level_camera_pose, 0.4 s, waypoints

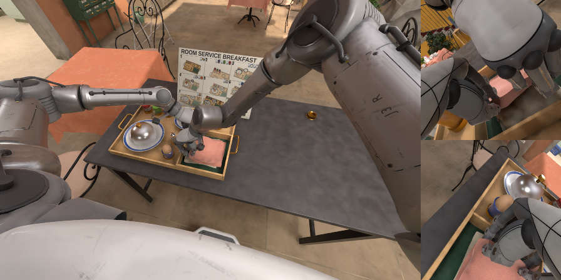R -84 593 353, 17 98 -5, -95 18 24, 0, tips 17 43 133, 25 58 135, 7 58 135, -11 46 61. L -62 594 443, 16 99 -4, -96 17 24, 0, tips 17 -44 134, 26 -58 135, 6 -56 135, -11 -46 61. Base. Head 14 54. Camera 1479, 0 82 58, 100 0 0
R479648338517598495405518524000t500500500i500500500m500500500r500500500 L485648361516599496404517524000t500500500i500500500m500500500r500500500 B500500500 E500500

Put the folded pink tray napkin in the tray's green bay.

R478650338t501517494i498490496m499490495 L484650361t502481492i497511496m500508496
